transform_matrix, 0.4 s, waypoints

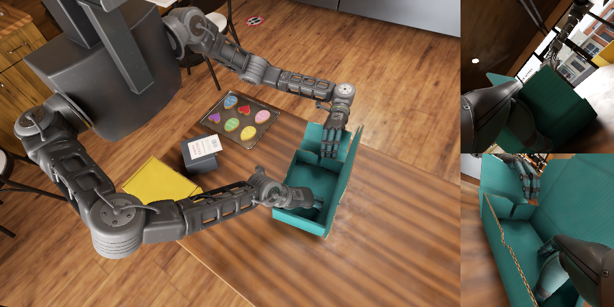R 562 89 16, 1 1 -100, 68 73 1, 96, tips 15 -12 123, 21 104 125, 3 106 125, -13 107 121. L 548 283 72, 31 -69 -65, -10 66 -75, 70, tips 16 -2 124, 21 -87 126, 4 -87 125, -13 -87 122. Base. Camera 698 -240 839, -44 36 -82, 77 63 -14
right matrix: -0.730 0.683 0.008 0.562 0.684 0.730 0.010 0.089 0.001 0.013 -1.000 0.016; gripper: 0.096; thumb: 0.015 -0.012 0.123; index: 0.021 0.104 0.125; middle: 0.003 0.106 0.125; ring: -0.013 0.107 0.121
left matrix: -0.945 -0.102 0.310 0.548 -0.298 0.655 -0.694 0.283 -0.132 -0.748 -0.650 0.072; gripper: 0.070; thumb: 0.016 -0.002 0.124; index: 0.021 -0.087 0.126; middle: 0.004 -0.087 0.125; ring: -0.013 -0.087 0.122
base: 0.000 0.000 0.000

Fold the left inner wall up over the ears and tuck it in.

right matrix: -0.733 0.679 -0.032 0.556 0.680 0.732 -0.032 0.083 0.002 -0.045 -0.999 0.001; index: 0.021 0.105 0.125; middle: 0.004 0.103 0.128; ring: -0.013 0.106 0.121
left matrix: -0.927 -0.039 0.372 0.554 -0.294 0.689 -0.662 0.257 -0.231 -0.724 -0.650 0.073; gripper: 0.060; thumb: 0.014 -0.011 0.124
base: 0.000 -0.001 -0.001
